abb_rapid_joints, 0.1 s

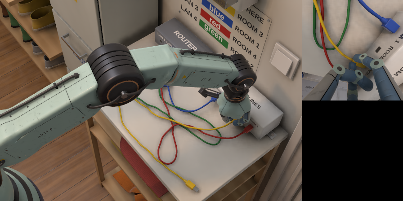R joints 2 54 60 3 52 -16, 670 -13 41, 12 3 -99, 97 22 13, 17, tips 0 28 100, 10 5 148, -10 5 147. Torso joints 291. Base. Camera 156 -559 1149, 24 53 -82, 91 -42 0
MoveAbsJ [1.7,54.0,60.2,2.6,51.9,-16.2], vmax, fine, tool0;
g_MoveTo 17.3;
Set_thumb [0.0,28.2,99.6];
Set_index [9.8,4.8,147.6];
Set_middle [-9.6,5.1,147.4];
Set_torso [290.6];
Set_base [0.0,0.0,0.0];

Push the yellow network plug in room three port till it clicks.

MoveAbsJ [1.7,53.8,60.7,2.6,51.4,-16.2], vmax, fine, tool0;
g_MoveTo 19.0;
Set_thumb [0.0,28.1,99.7];
Set_index [3.6,10.8,146.4];
Set_middle [-3.9,11.7,146.5];
Set_base [-0.2,0.0,0.0];
